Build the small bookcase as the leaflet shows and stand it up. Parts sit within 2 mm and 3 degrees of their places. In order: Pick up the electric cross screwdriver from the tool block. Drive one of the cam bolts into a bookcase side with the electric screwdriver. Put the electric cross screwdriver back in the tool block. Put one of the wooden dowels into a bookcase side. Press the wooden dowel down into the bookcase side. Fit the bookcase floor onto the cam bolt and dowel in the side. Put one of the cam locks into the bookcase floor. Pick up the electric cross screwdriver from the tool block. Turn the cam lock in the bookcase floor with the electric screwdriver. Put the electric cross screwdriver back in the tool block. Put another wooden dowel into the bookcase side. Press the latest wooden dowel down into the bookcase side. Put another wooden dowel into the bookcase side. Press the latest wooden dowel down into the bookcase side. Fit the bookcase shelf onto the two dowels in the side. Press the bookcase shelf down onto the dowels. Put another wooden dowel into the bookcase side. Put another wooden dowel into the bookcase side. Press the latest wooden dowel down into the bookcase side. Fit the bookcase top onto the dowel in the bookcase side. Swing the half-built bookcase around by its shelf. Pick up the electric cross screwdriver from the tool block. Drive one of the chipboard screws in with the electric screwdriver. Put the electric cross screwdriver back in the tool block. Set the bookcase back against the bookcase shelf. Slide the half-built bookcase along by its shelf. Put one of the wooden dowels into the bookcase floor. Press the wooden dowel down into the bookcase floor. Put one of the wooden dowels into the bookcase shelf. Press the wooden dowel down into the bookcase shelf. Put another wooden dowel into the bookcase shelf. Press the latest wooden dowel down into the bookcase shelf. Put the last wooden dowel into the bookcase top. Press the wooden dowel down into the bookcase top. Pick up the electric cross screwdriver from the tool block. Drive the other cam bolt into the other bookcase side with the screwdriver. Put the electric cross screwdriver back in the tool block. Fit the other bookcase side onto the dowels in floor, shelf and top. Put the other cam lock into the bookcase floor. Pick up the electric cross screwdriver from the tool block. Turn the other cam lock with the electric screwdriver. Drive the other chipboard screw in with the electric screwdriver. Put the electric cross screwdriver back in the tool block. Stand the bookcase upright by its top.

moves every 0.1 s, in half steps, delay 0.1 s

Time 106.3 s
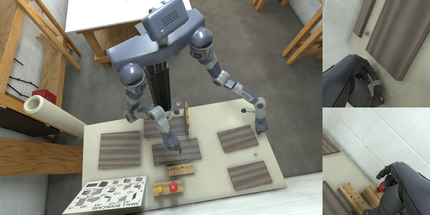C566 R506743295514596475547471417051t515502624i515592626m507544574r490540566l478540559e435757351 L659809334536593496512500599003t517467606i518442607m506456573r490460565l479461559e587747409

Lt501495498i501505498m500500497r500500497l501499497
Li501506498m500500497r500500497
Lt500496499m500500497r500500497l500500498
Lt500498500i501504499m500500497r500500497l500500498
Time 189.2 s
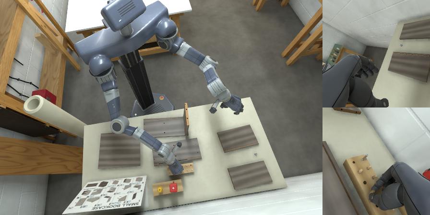C566 R509798269500600500563500422000t515536624i516555626m507543571r490540562l479540556e424729326 L584725341508598516411500546062t515492624i521415626m504415625r488414621l473412609e561714413

Rt501505498i501495498m500500497r500501498l500501499
Rm500501498
hold
Ri501496499r499500500
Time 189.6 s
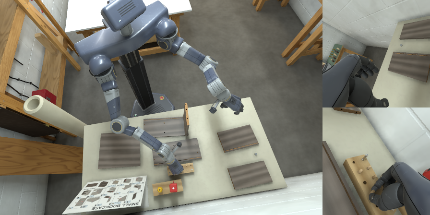C566 R509798269500600500563500422000t515536624i516555626m507544567r490541560l479541554e424729326 L584725341508598516411500546062t515492624i521415626m504415625r488414621l473412609e561714413

Rm500500501l500499501
hold
R498494502
R498488502502500500500
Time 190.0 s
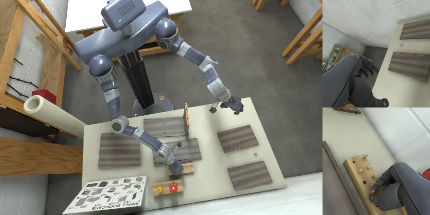C566 R509798269500600500563500422000t515536624i517555626m507544568r490541560l478540555e424729326 L584725341509598516411500546062t515492624i521415626m504415625r488414621l473412609e561714413

R500482500
R498478500
R498474502
R498472502
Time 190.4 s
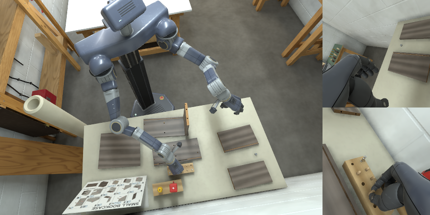C566 R509795268500600501563500422000t515536624i517555626m507544568r490541560l478540555e423728325 L584725341508598516411500546062t515492624i521415626m504415625r488414621l473412609e561714413

R498470502
R498472502
R498482502
hold
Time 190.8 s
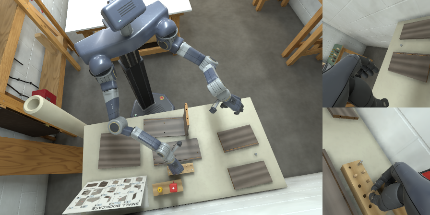C566 R509789269500600500563500422000t515536624i517555626m507544568r490541560l478540555e421727324 L584725341508598516411500546062t515492624i521415626m504415625r488414621l473412609e561714413

hold
hold
R490498528e482504500
R479498555e460516505
